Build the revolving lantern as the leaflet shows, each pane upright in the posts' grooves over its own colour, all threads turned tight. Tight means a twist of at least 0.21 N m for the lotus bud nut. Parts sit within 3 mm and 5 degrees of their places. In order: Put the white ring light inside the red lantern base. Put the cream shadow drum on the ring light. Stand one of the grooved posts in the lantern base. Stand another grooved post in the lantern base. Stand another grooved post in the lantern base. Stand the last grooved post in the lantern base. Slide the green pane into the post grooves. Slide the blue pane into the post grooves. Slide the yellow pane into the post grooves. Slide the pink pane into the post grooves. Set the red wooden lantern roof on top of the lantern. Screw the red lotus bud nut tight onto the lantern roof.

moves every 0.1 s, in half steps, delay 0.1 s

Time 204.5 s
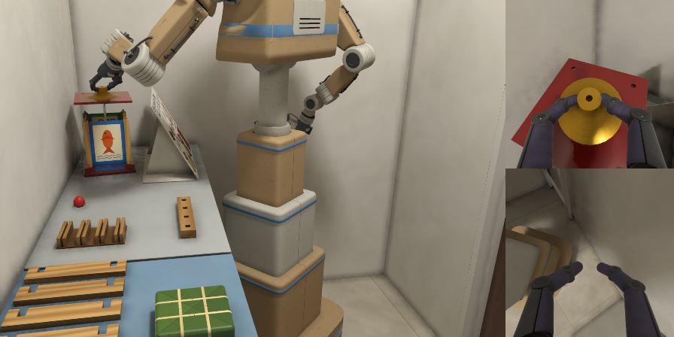C519 R544637718468591525537488592021t500481646i500519647e596536669 L368565656449564557574500567027t500522645i500478646e427534565

L503496500
hold
hold
L504496499
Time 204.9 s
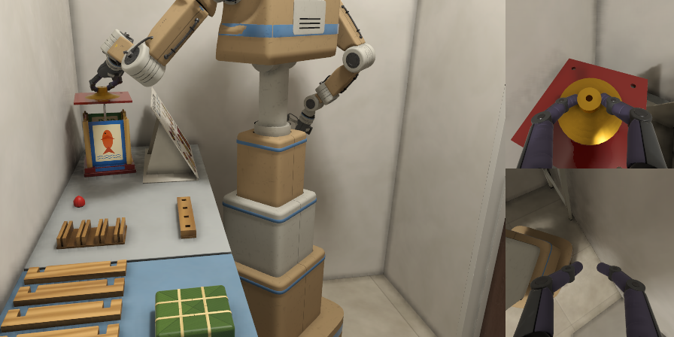C519 R544637718468591525537488592021t500481646i500519647e596536669 L368565656448564557574500567027t500522645i500478646e428534565

hold
L504496499
hold
hold
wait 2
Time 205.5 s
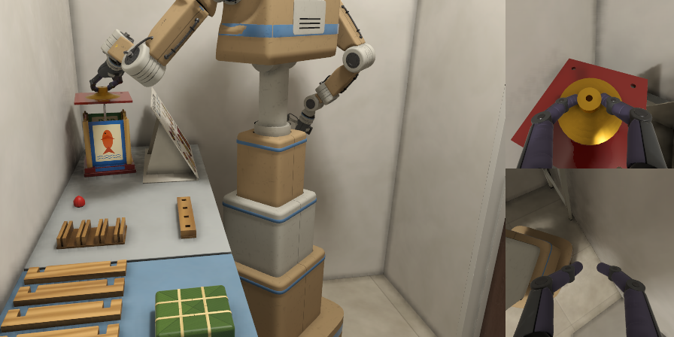C519 R544637718468591525537488592021t500481646i500519647e596536669 L368565656448564557574500567027t500522645i500478646e428534565

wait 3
L504500499
L506504497
L504508499
L503508500
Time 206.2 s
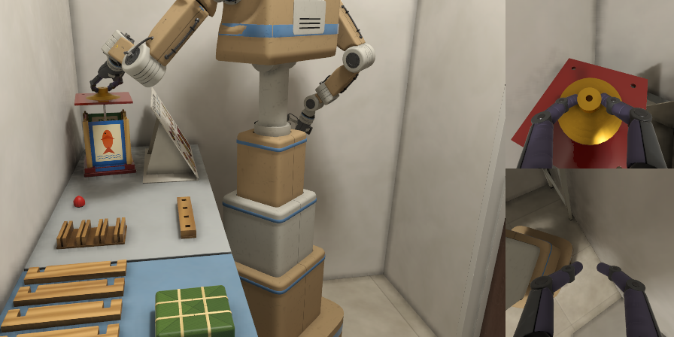C519 R544637718468591525537488592021t500481646i500519647e596536669 L368566655449564557574500567027t500522645i500478646e428534564

L503508500
L501508499
hold
hold
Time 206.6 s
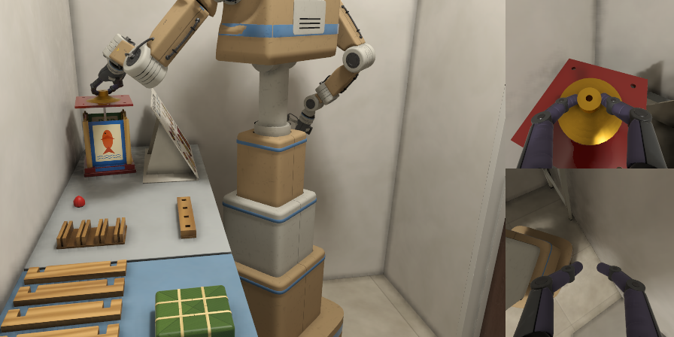C519 R544637718468591525537488592021t500481646i500519647e596536669 L368569655449564557574500567027t500522645i500478646e429535564

hold
hold
L503510500
L503524500
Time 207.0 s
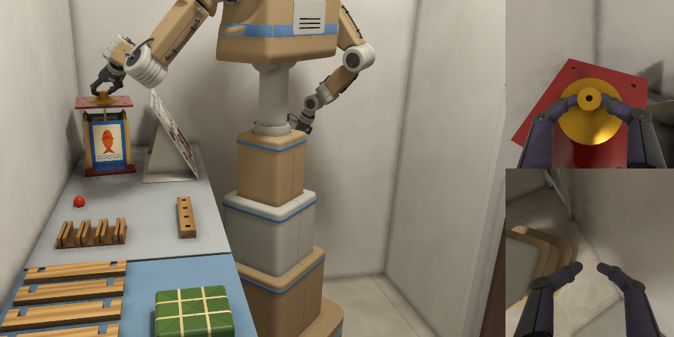C519 R544637718468591525537488592021t500481646i500519647e596536669 L368569655449564557574500567027t500522645i500478646e429535564

L504532499499500499500
L504532499
L501526499
L503516500
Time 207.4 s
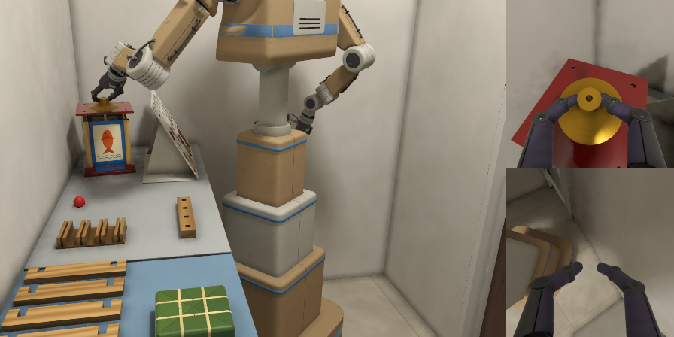C519 R544637718468591525537488592021t500481646i500519647e596536669 L368575655449565556574500567027t500522645i500478646e431536565

L503512500
L503510500
L503510500
L503508497
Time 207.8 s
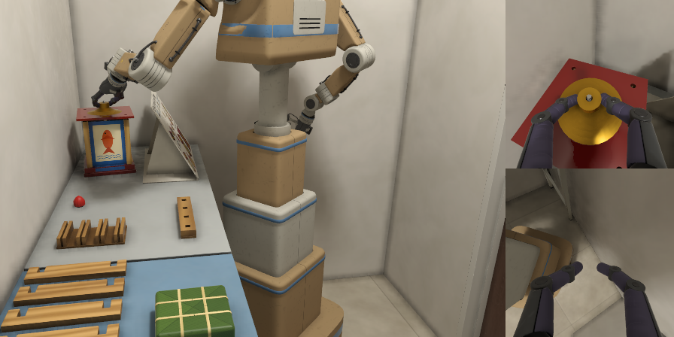C519 R544637718468591525537488592021t500481646i500519647e596536669 L368579655449565557574500567027t500522645i500478646e432537565

L503504497
hold
hold
Lt500491497i500514496
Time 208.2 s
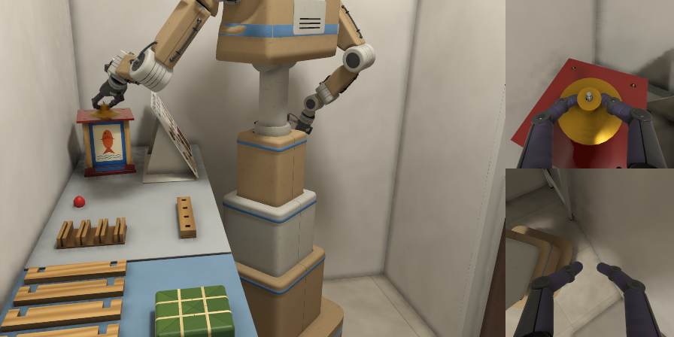C519 R544637718468591525537488592021t500481646i500519647e596536669 L368581655449565557574500567027t500522645i500478646e432538565

Lt500501500i500501500
Lt500502500i500498500
Lt500504500i500496500
Lt500510500i500490500
Lt500512500i500489500
Lt500508500i500492500
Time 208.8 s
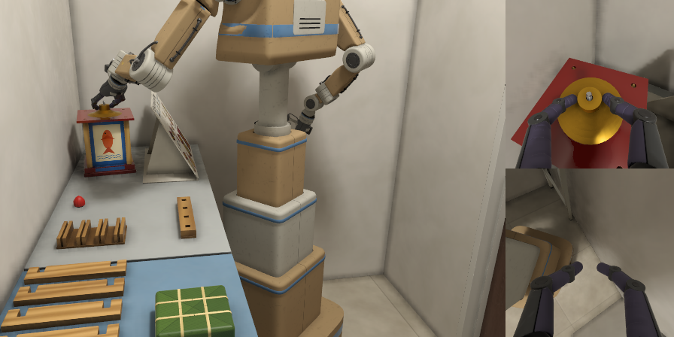C519 R544637718468591525537488592021t500481646i500519647e596536669 L368581655449565557574500567043t500530646i500471647e432538565

hold
hold
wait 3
L504488496
L510472491e494492484
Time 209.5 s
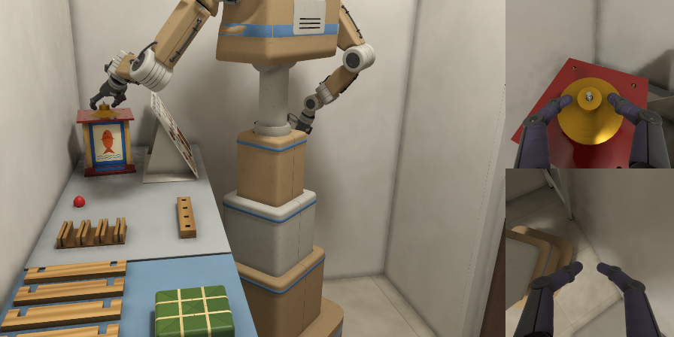C519 R544637718468591525537488592021t500481646i500519647e596536669 L368581655449565557574500567054t500535646i500465646e432538565

L518464478499502499500
L523466460494508497500
L530480438492516494500
L533502418489524491500
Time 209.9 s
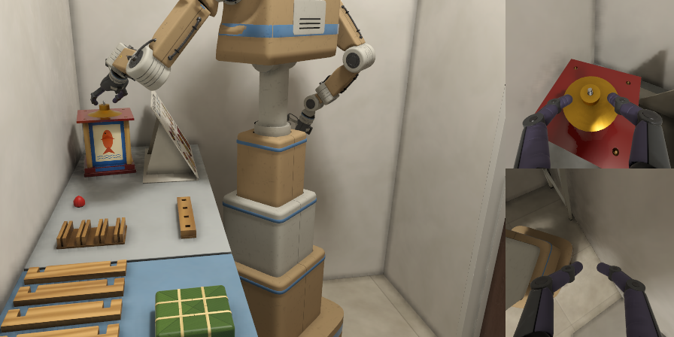C519 R544637718468591525537488592021t500481646i500519647e596536669 L371575651451566556576500565054t500535646i500465646e431535559

L534518407486528488500
L533528405485530489500
L531532407483532491500
L531536409481532491500e491448449
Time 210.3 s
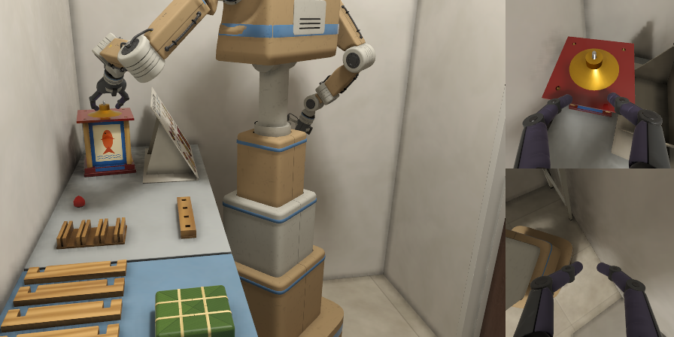C519 R544637718468591525537488592021t500481646i500519647e596536669 L378578632466574558586501550054t500536646i500465646e431527545

L531536415481532491500
L528536418481532491500
L528536421480532493500
L528534423480532496500
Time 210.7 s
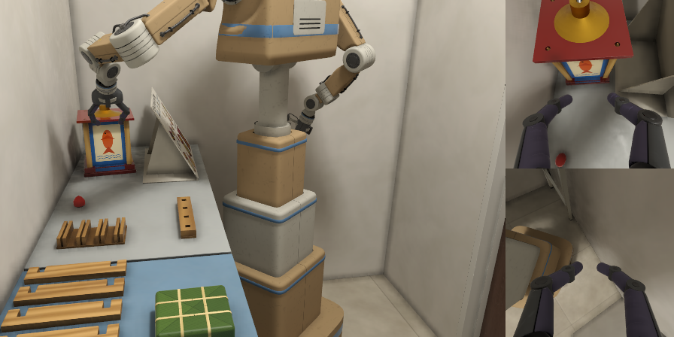C519 R544637718468591525537488592021t500481646i500519647e596536669 L385587613484583553596500528054t500536646i500465646e429517535

L526536422480532496500
L526538425479530498500
L528538423480532499500
L528540421479532500500
